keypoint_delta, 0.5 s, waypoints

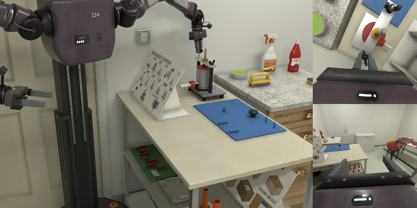R -387 486 1193, 99 14 5, 7 -12 -99, 110. L 259 568 2176, 12 99 -12, -71 0 -71, 17. Base. Camera 821, 0 39 92, 100 0 0

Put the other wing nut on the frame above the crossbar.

R500500501501499500501499500 L500511502506500504495500493 B500500500
